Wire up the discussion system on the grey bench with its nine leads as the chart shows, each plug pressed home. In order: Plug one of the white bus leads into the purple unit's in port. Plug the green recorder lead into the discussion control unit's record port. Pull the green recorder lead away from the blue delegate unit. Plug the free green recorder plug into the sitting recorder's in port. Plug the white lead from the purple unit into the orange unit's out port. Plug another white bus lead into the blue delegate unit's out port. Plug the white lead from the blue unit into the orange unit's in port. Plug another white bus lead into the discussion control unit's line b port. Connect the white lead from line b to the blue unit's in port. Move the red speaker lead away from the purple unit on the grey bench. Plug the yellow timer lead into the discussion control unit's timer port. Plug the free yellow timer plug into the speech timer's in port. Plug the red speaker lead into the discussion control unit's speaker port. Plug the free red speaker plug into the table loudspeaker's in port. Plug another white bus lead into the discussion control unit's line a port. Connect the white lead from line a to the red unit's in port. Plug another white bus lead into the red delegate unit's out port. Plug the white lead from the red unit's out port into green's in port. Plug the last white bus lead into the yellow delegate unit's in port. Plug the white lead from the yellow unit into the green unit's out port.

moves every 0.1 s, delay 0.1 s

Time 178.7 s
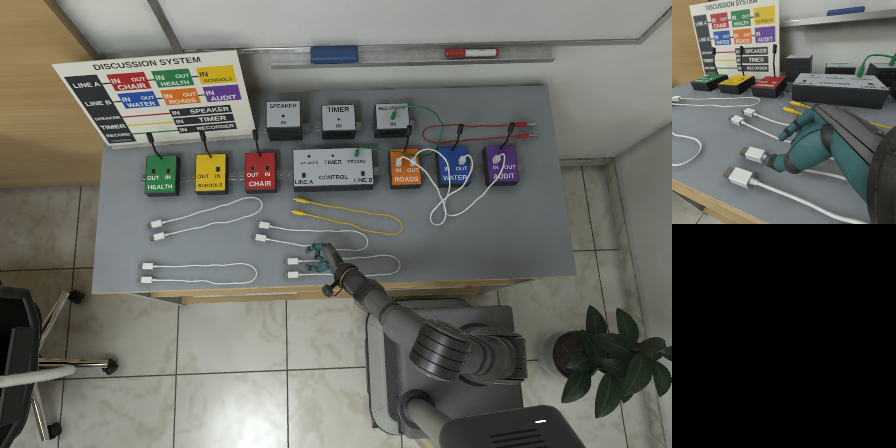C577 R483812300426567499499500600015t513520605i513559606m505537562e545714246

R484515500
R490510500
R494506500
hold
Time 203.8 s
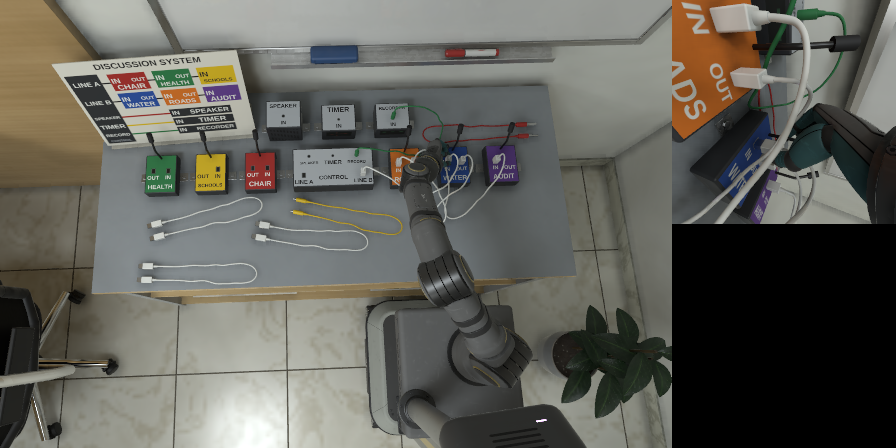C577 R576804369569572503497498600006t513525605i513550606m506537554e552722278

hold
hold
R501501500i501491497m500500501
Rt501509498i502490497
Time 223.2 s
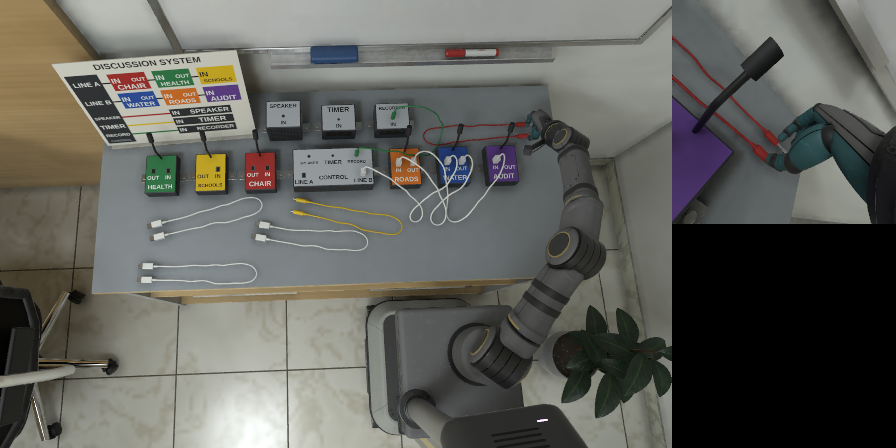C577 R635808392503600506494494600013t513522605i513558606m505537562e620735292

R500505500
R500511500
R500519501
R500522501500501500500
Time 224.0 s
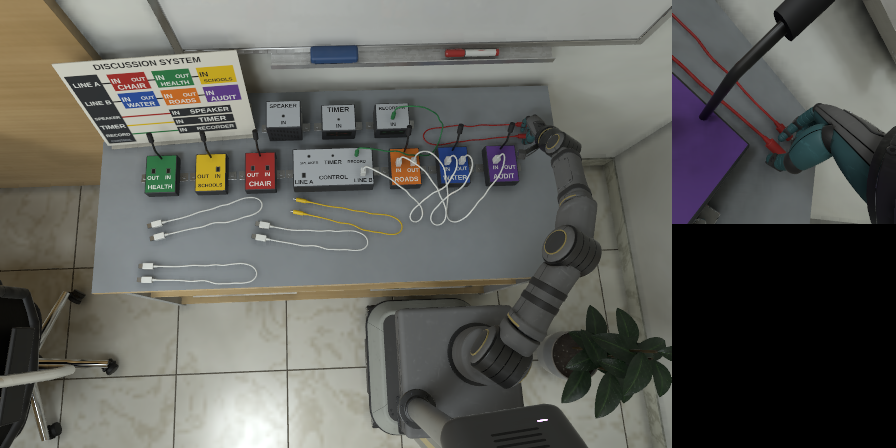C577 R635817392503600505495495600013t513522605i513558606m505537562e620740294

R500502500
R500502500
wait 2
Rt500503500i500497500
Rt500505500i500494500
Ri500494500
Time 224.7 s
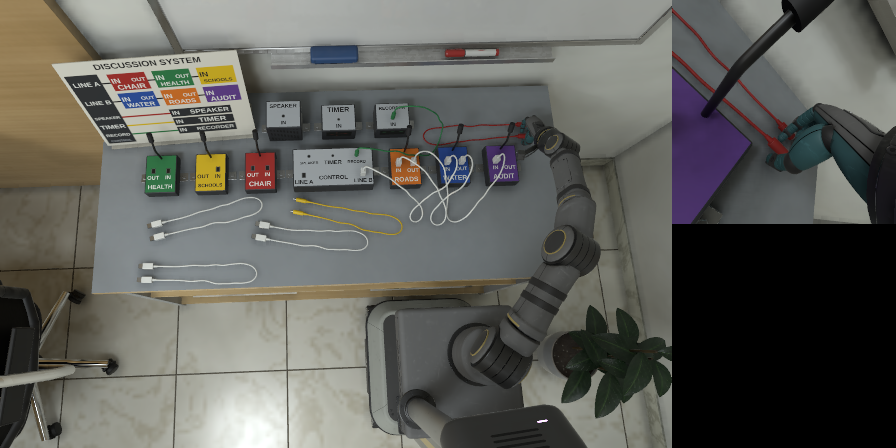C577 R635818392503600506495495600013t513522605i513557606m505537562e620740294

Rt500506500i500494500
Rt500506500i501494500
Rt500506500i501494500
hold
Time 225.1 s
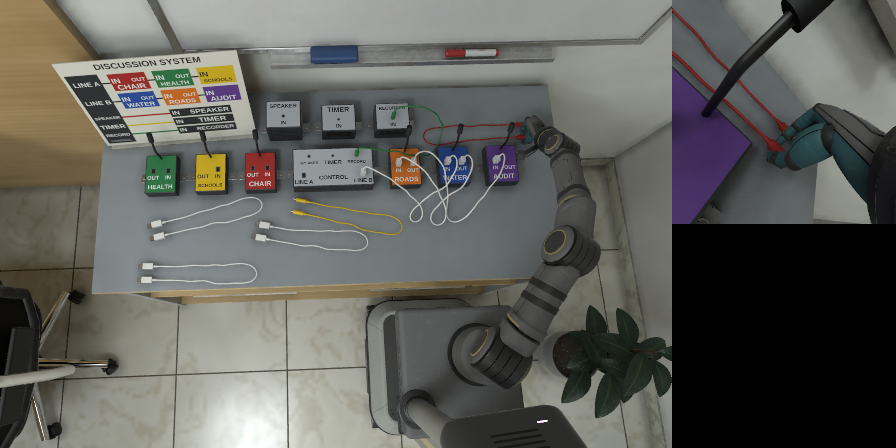C577 R635818392503600506495495600006t513525605i513550606m505537562e620740294

Rt501507498i501493498
Rt501513496i502488495m500500497
Rt502516494i503485493
hold
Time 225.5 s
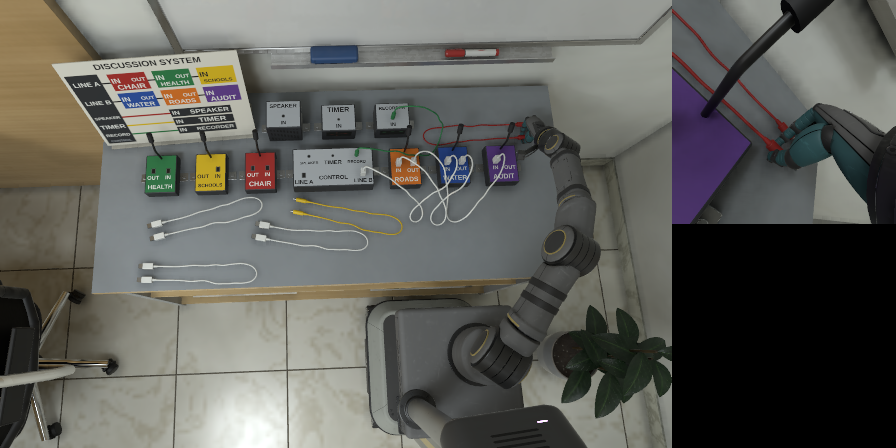C577 R635818392503600506495495600004t513526605i514548606m505537561e620740294

Ri502487495m500500497
hold
Rm500500497
hold
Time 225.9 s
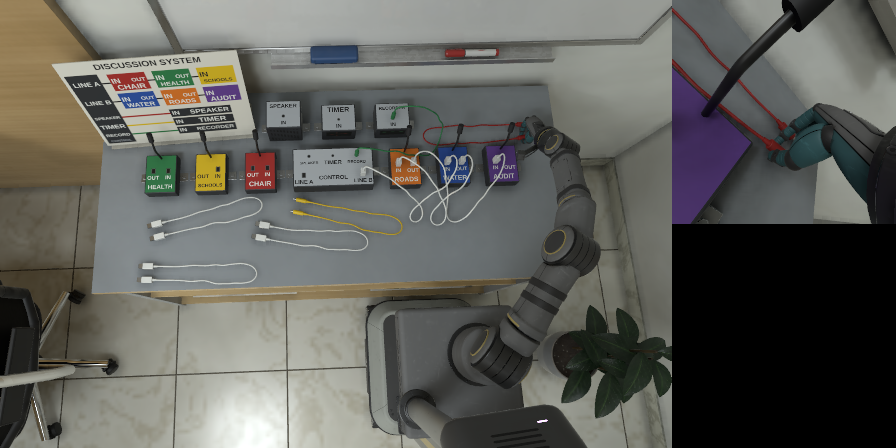C577 R635818392503600506495495600003t512527605i515548606m505537558e620740294

Ri501486494m500500498
R500501500
R500497500t503515495m500500498
R500491500
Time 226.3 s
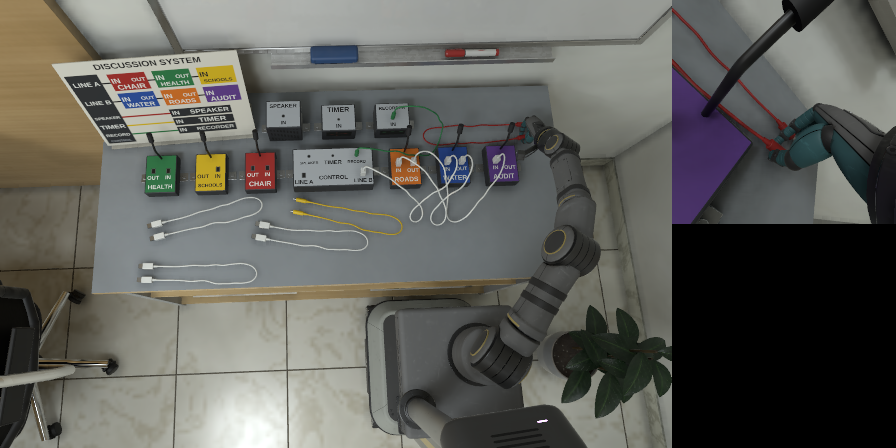C577 R635818392503600506495495600003t512527605i516548606m505537555e620740294

R500483500
R500475500499500500500t504515495m500501499
R500467501
R500459502500500500500
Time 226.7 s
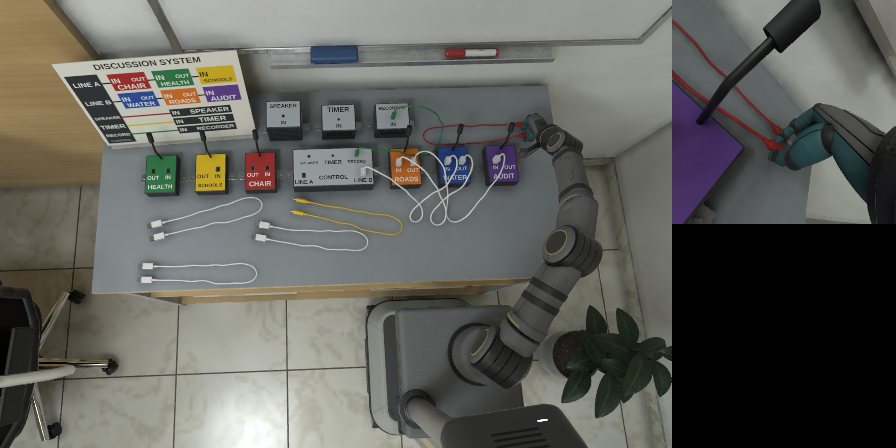C577 R635813392503600505495495600003t513527605i516548606m505537554e620738294

R500451503503500500500
R500445504506500500500
R501442506510500501500
R501441507513500501500
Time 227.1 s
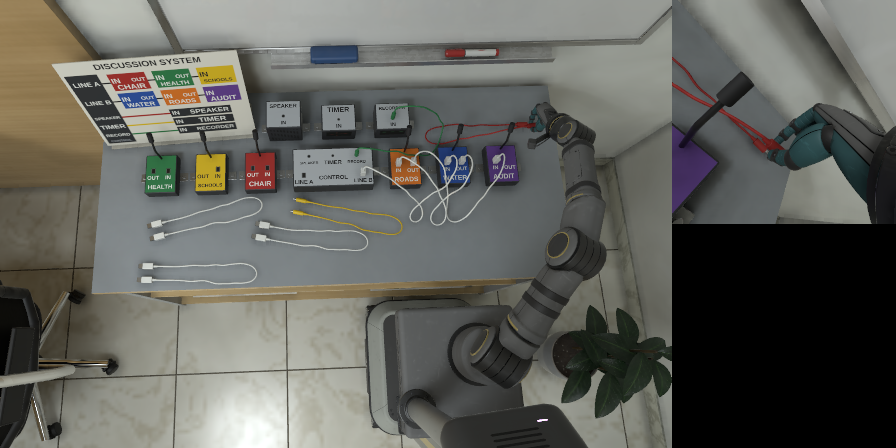C577 R635798393503600508495492600003t513527605i516548606m505538553e618731291

R501441508515501501500
R500441508517501500500
R500441507518501500500
R501441506519500500500
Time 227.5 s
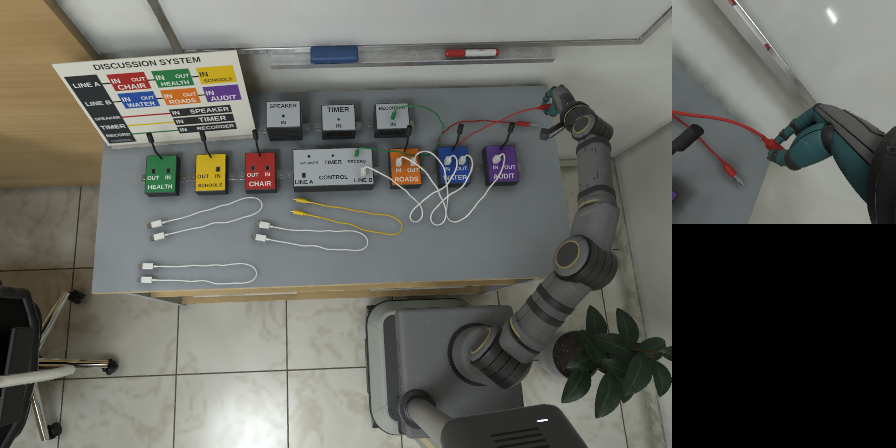C577 R635777396502597525496475597003t513527605i516548606m505538553e619724285

R501441504519500500500
R501441503519501500500t504515495
R501441502518501499500
R501441500518501499500
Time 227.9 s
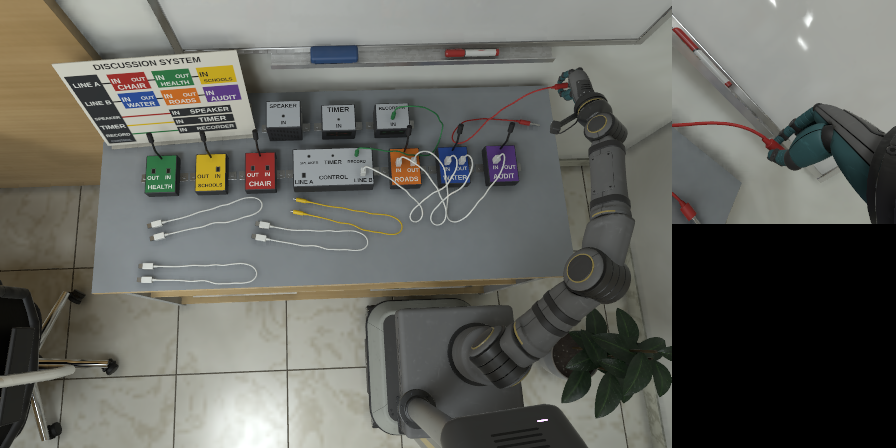C577 R636756399503589546496454589003t514527605i516548606m505538553e620718278

R501441499517501499500
R501441497517501500500
R501441496516501500500
R501441495516501500500
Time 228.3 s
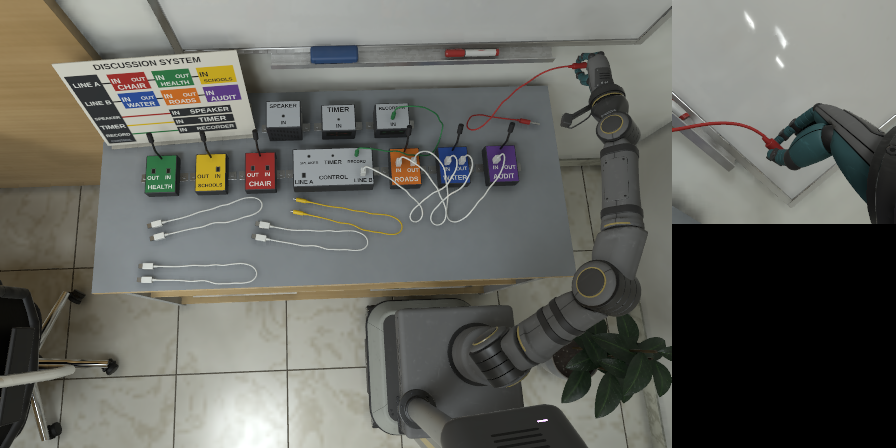C577 R636735399504577563497437578003t515527605i516548606m505538553e622715272

R501441495515501499500
R502442494515501499500
R502448494513501500500
R502454494512501500500
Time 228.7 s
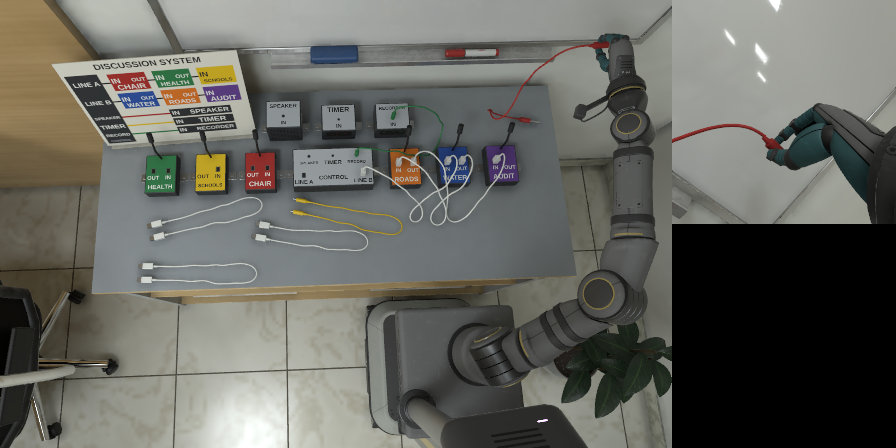C577 R636714398506565576497424565003t515527605i516548606m505538553e623714269

R501464496509500500500
R501471497507500500500
R501480498505500500500
R500487498
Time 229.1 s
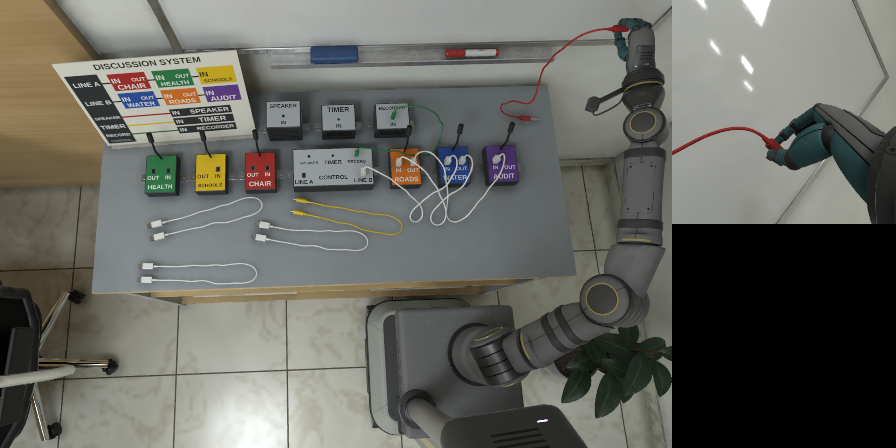C577 R637700396506555583498417555003t515527605i516548606m505538553e624713267

R500493499
R500497500501500500500t504515495
hold
hold
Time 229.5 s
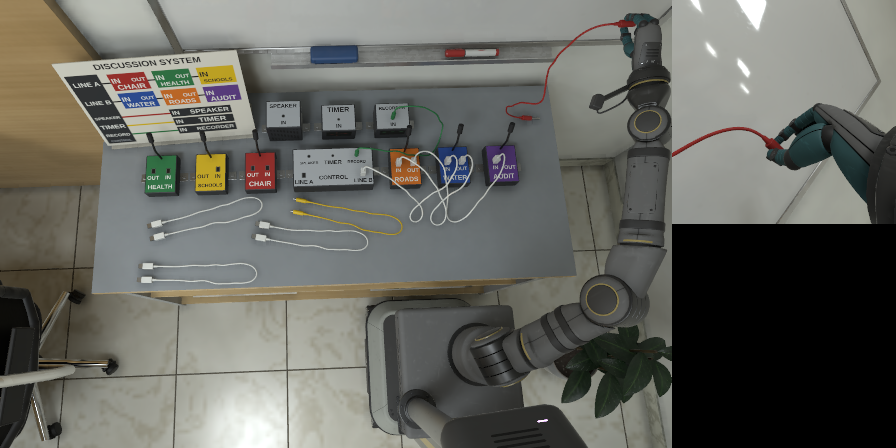C577 R637696395506553585498415553004t515527605i516548606m505538553e624713267

hold
hold
hold
hold
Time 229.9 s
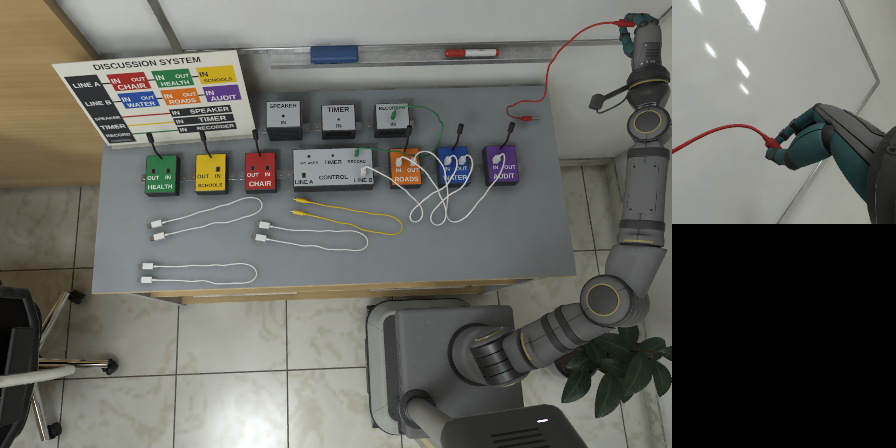C577 R637696395506552585498415553004t516527605i516548606m505538553e624713267

hold
hold
hold
hold
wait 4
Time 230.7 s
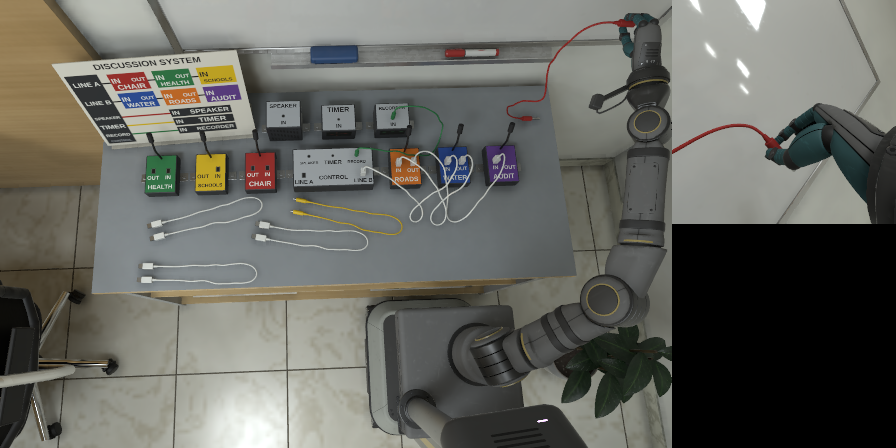C577 R637696395506552585498415553004t517527605i516548606m505538553e624713267

hold
Rt501515495
hold
hold
hold
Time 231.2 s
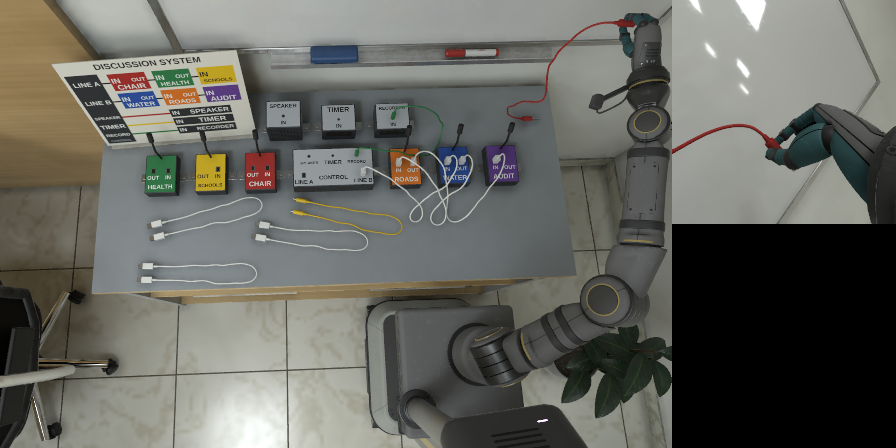C577 R637696395506552585498415553004t516527605i516548606m505538553e624713267

hold
hold
hold
hold
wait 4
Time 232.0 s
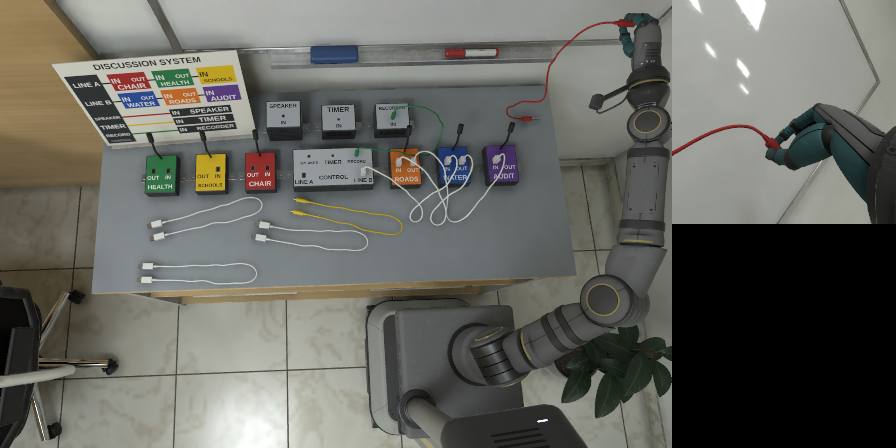C577 R637696395506552585498415553004t516527605i516548606m505538553e624713267

hold
hold
hold
hold
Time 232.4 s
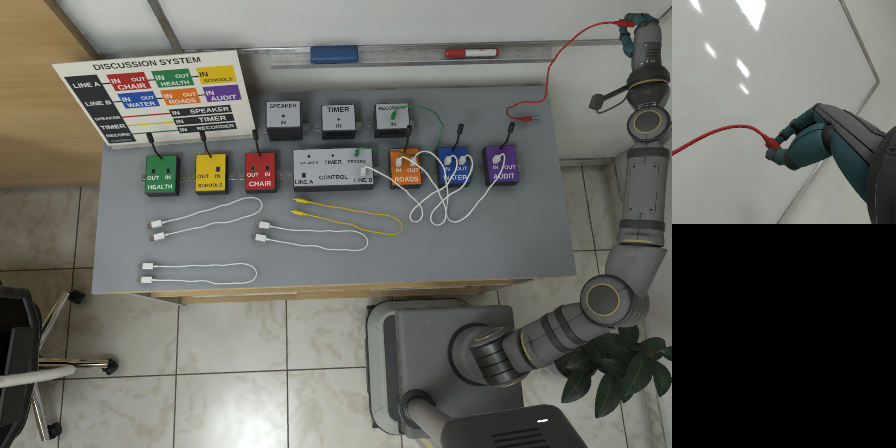C577 R637696395506552585498415553004t516527605i516548606m505538553e624713267

hold
hold
hold
Rt500515495
hold
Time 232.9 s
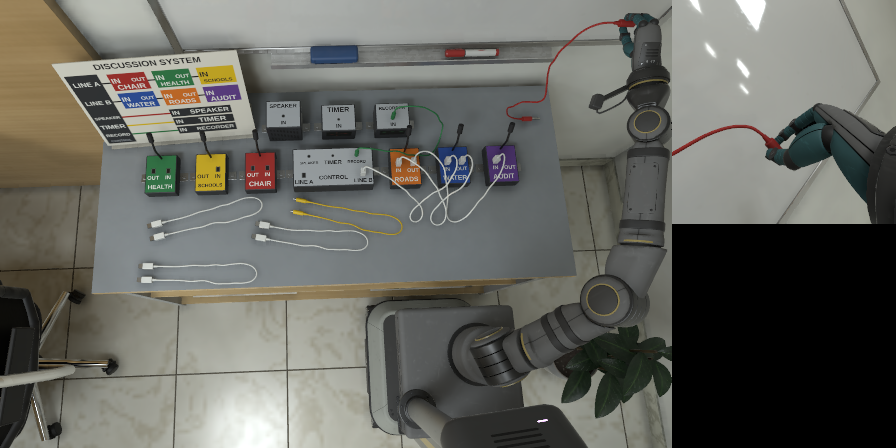C577 R637696395506552585498415553004t516527605i516548606m505538553e624713267

hold
hold
Re495497500
hold
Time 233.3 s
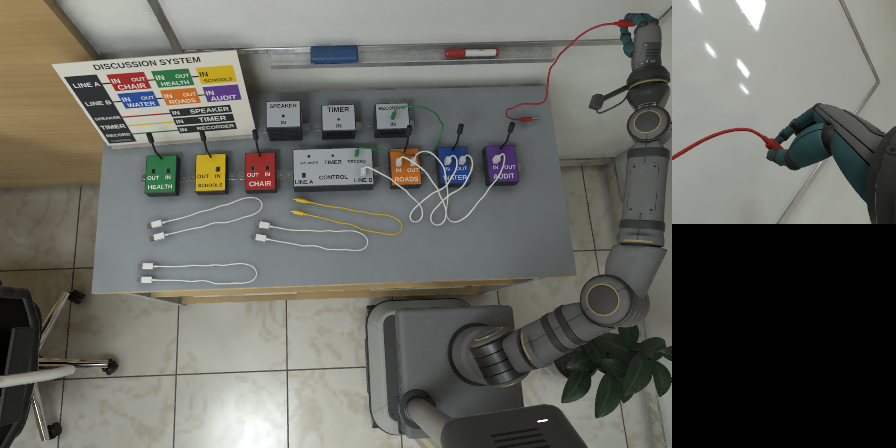C577 R637696395506552585498415553003t514527605i516548606m505538553e624713267

Re492495500
hold
Re491494501
Rt503515495e489494501
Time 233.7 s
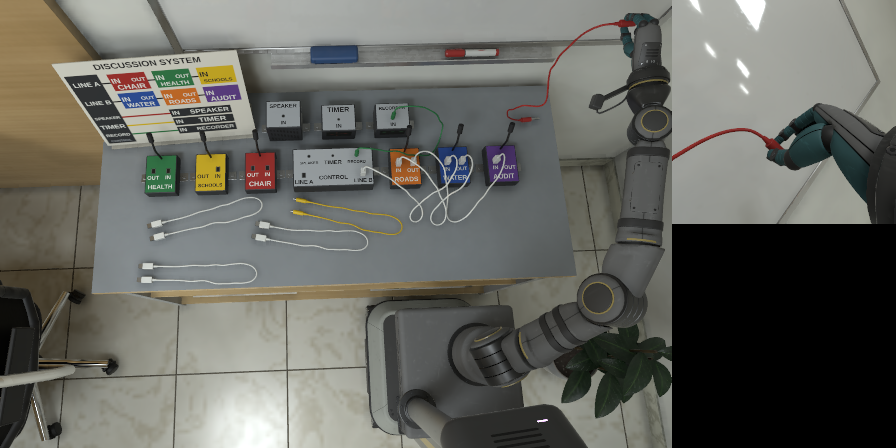C577 R637696395506552585498415553003t514527605i516548606m505538553e622712267

Re487493501
Re487494502
Re486493502
Re485494503
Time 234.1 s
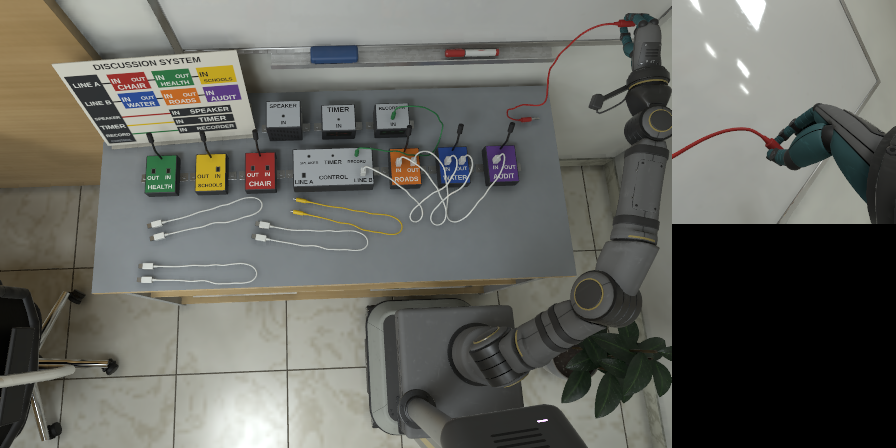C577 R637696395506552585497415553004t515527605i516548606m505538553e618710268

Re484494504
Re483495505
Re482495505
R502497499501501500500
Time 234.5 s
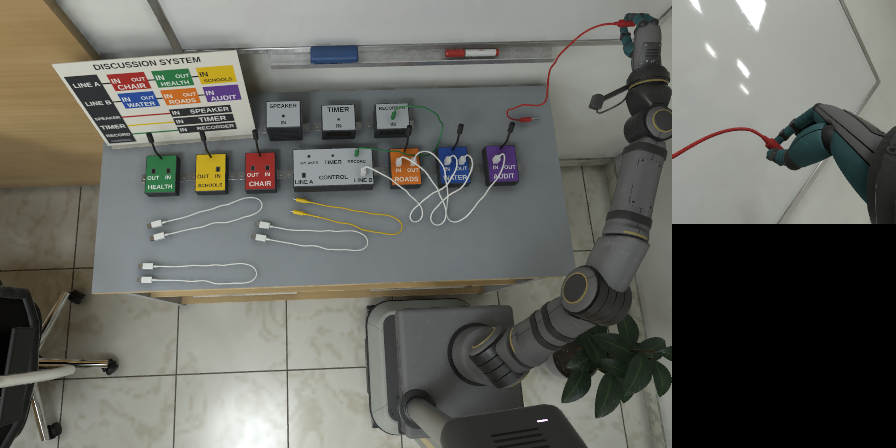C577 R637696395506552585498415553004t515527605i516548606m505538553e613708269

R506493498503503499500
R512489496506504498500
R517483494508506497500
R521478490510507497500
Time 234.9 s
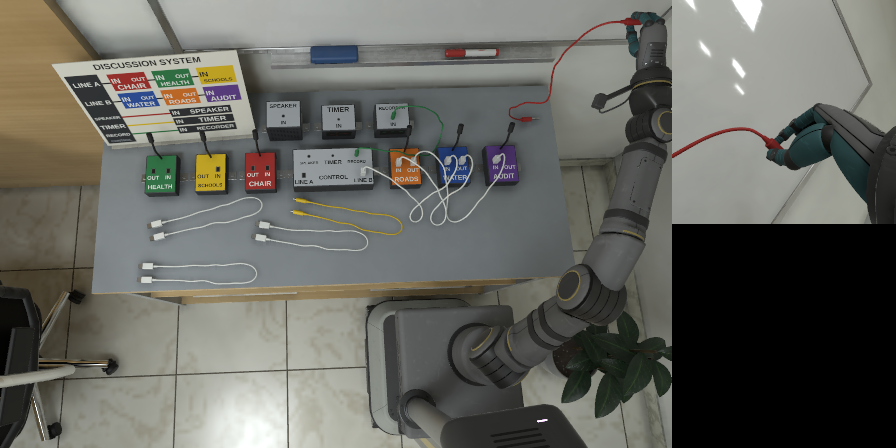C577 R639694395509548587498413549004t515527605i516548606m505538553e610707269

R524473486511508496500
R526471478509508496500
R525470470505507497500
R522473460500505498500
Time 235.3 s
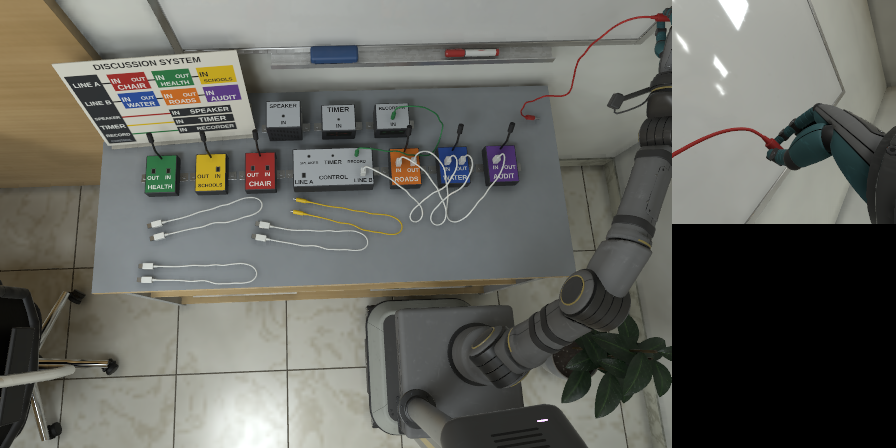C577 R648684389519538591498408539004t515527605i516548606m505538553e611706267

R518476454495502499500
R514482449492500500500
R510486447489498501500
R508490446488497502500
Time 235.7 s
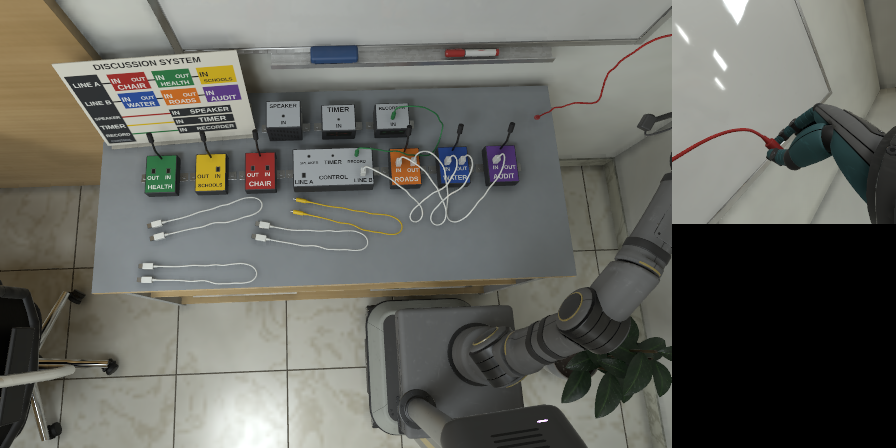C577 R654676373522542588498410543004t515527605i516548606m505538553e607702258

R507492445488496502500
R506493445489496502500
R505494445491496503500
R503494445491496503500t504516495i500486495
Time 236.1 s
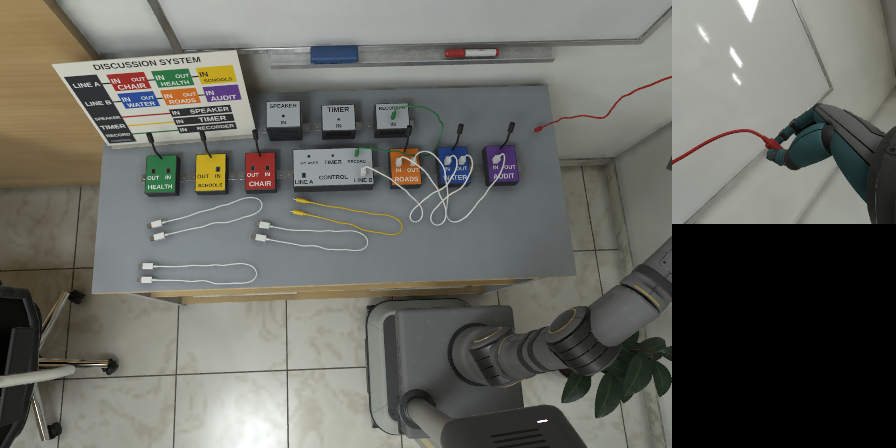C577 R657674353518554583497416555004t515527605i516548606m505538553e600698250

R502494445492495503500
R501494445491495503500
R500494445491496503500
R499494446490496503500t501514495
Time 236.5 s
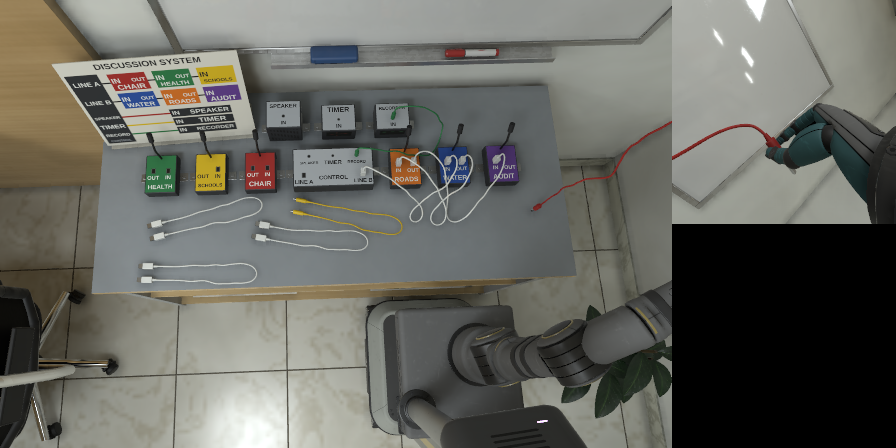C577 R657672334512562578497422563003t517528605i514548606m505538553e595697246

R498494446489497503500
R497498447488496502500
R496503447487497502500t499514495i502485494
R495512450487496503500
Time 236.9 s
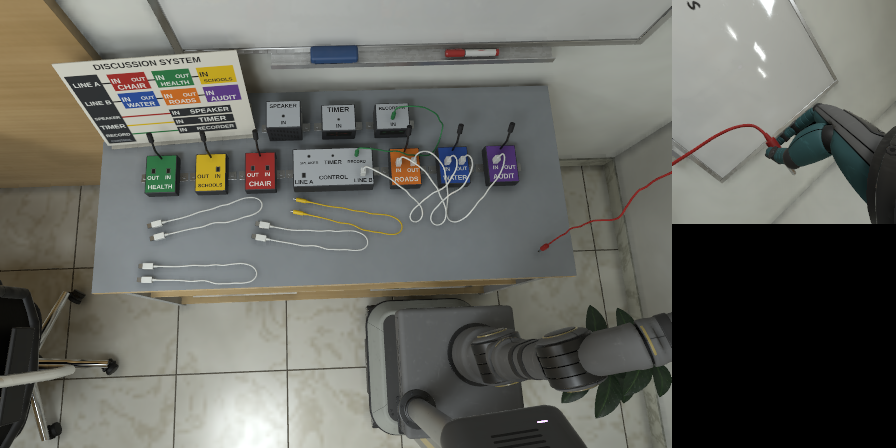C577 R656671314507572569497431572003t517528605i514548606m505538553e594697243

R494522454486497503500
R493532462486496503500
R493541471485497502500
R493545483485497502500
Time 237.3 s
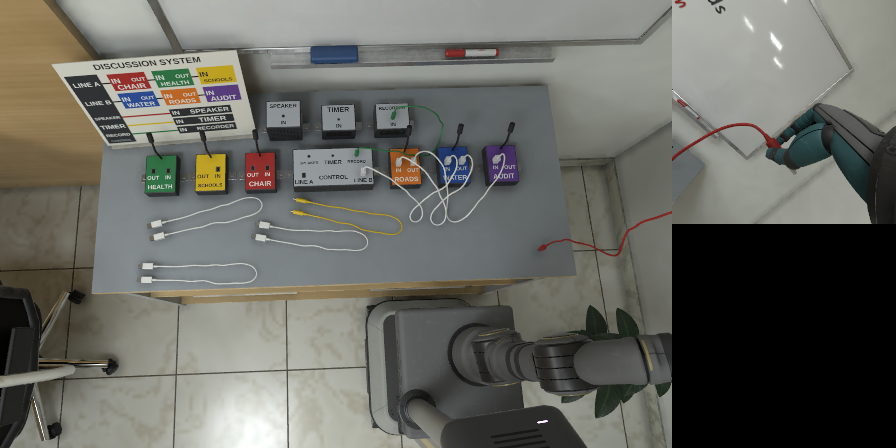C577 R654680298503582557497443582003t516527605i514548606m505538553e592697241

R495544494486499501500
R496538502488499500500
R498530507490500499500t499514495
R499522507492500499500
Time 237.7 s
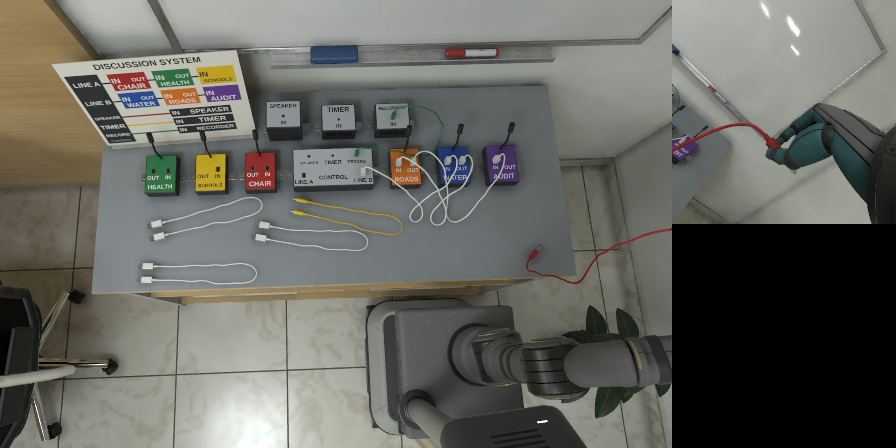C577 R652694294502590544496456590003t516527605i514548606m505538553e587697240

R499515506494500500500
R500509504
hold
hold
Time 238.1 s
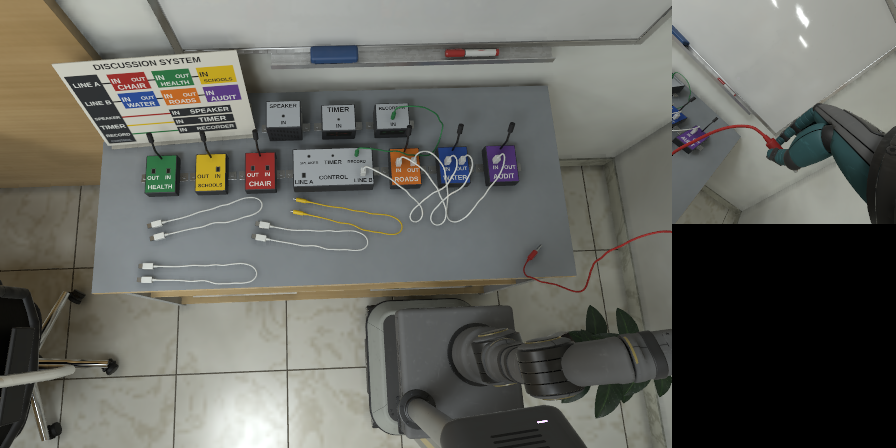C577 R652700296502593538496462592003t515527605i514548606m505538553e585697240

R500500501
hold
hold
hold
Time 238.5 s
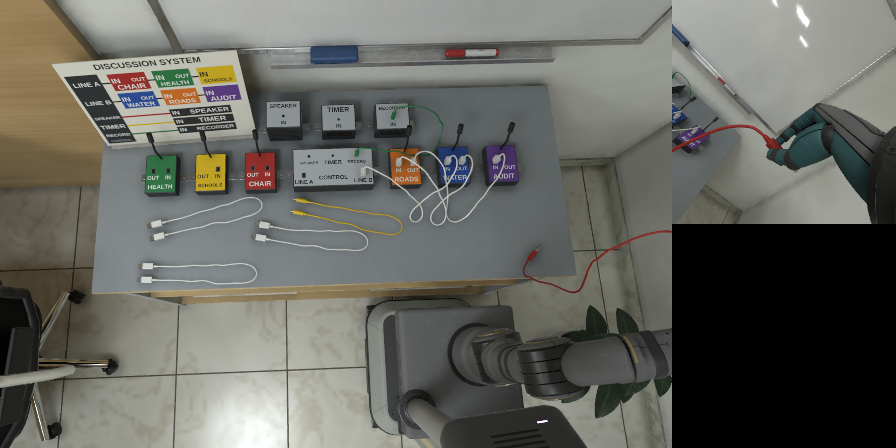C577 R652700296502593538496462593003t515527605i514548606m505538553e585697240

hold
R500500502t499514495
hold
hold
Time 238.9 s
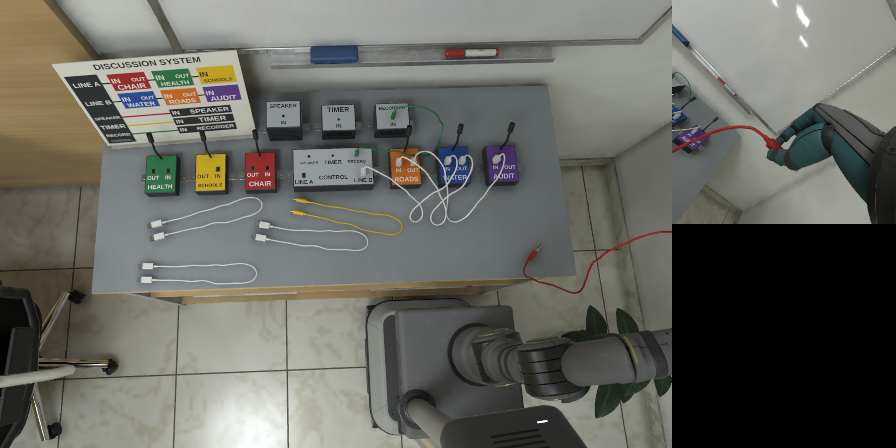C577 R652700296502593538496462593003t514527604i514548606m505538553e585697240

hold
R501499501
hold
hold
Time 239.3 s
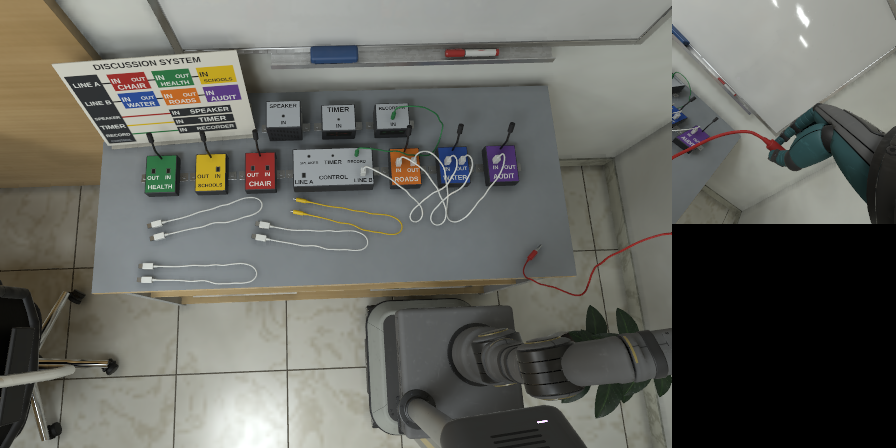C577 R652700296502593538496462593003t512527604i514548606m505538553e585697240

R500504509498500500500
R499508517496500500500t503515496
R498517528493500500500
R499525533491500499500
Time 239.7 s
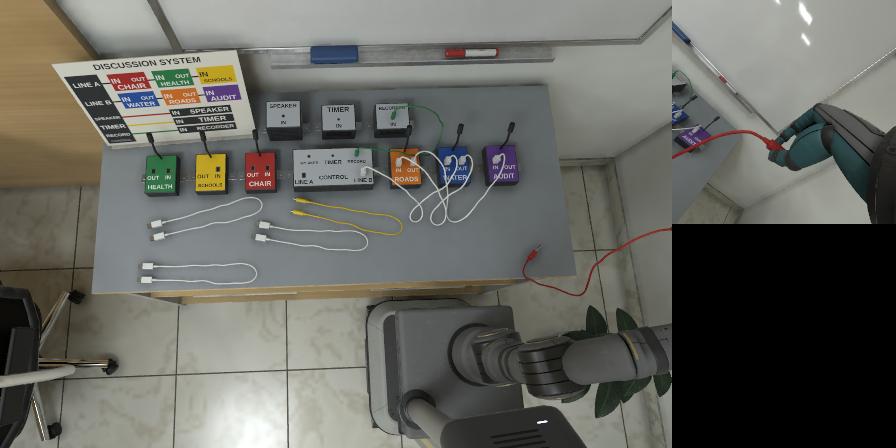C577 R652702299502594535496465594003t513527605i514548606m505538553e586697240

R499533534489500499500
R498536530489500499500
R498533523491500500500
R498527516493500499500
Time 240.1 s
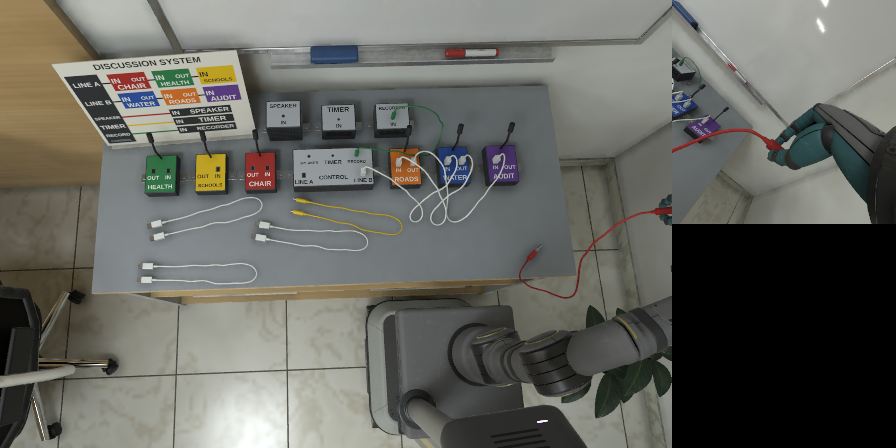C577 R651713310502597523495477597003t513527605i514548606m505538553e587697241

R500519510
R500512506497500500500
hold
hold
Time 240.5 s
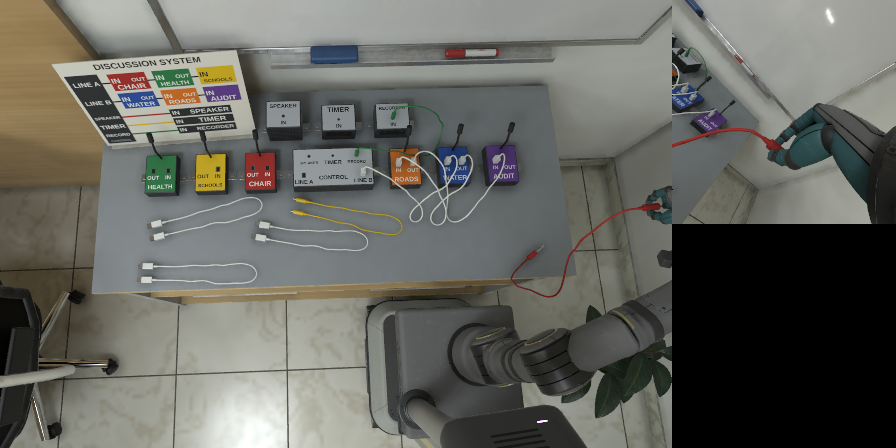C577 R651719313503598518495482598003t513527605i514548606m505538553e588697242

hold
hold
hold
R500500501
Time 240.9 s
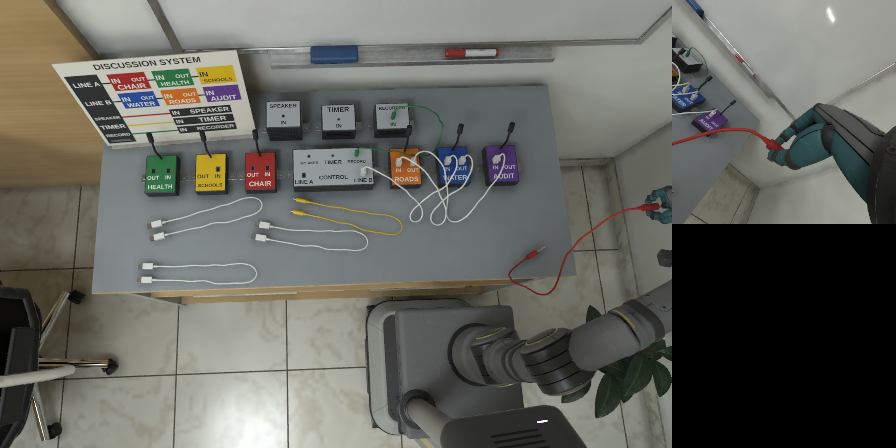C577 R651720313503598518495482598003t513527605i514548606m505538553e588697242

hold
B500502500
B500508500
B500517500
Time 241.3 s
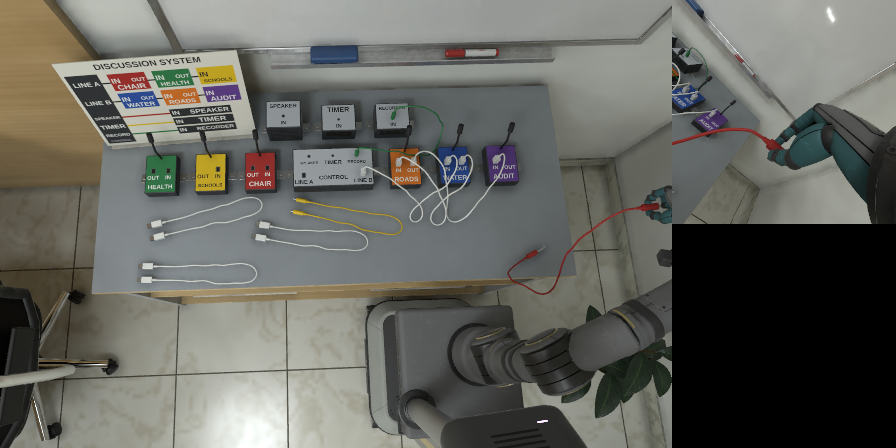C577 R651720313503598518495482598003t513527605i514548606m505538553e588697242

B500526500
B500535500
B499542501
B499549501
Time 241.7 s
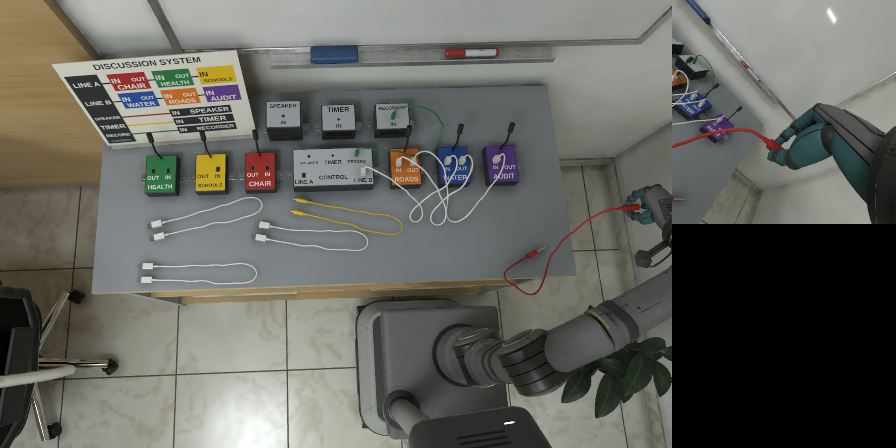C577 R639720312502598518495482598003t513527605i514548606m505538553e578697242

Rt504515495 B500556501
B500562500
B500566500
B499570501
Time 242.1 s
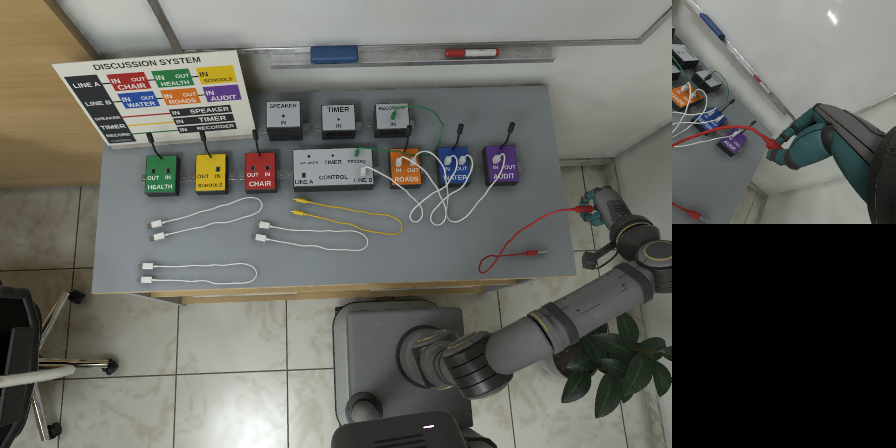C577 R616720311503598518495482598003t515527605i514548606m505538553e556697241

B499573501
B499575501
Rt500515495 B500575500
B500575501
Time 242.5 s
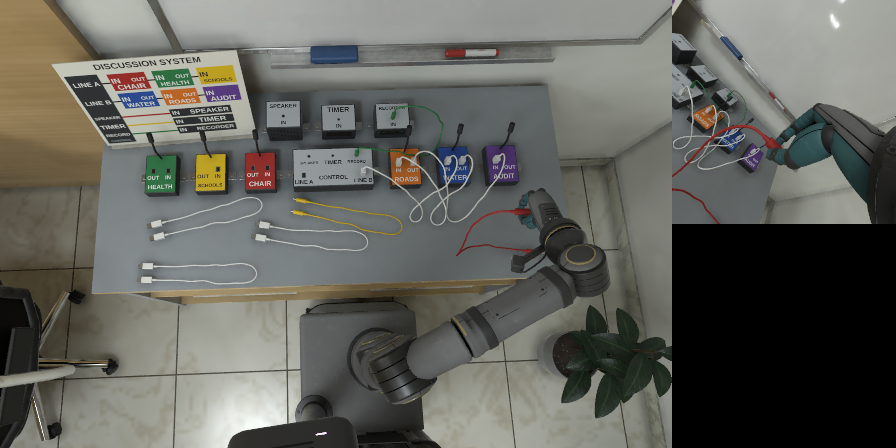C577 R585720310503598518495482598003t515527605i514548606m505538553e527697239

B500574501
B499571501
B499567500
B499562500
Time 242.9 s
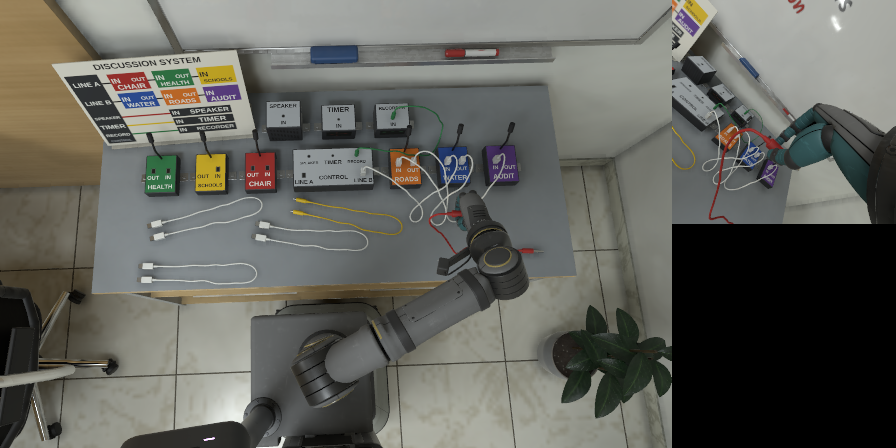C577 R555720308503598518495482598003t514527605i514548606m505538553e497697237

B500557500
B500551501
B500544501
B500536500
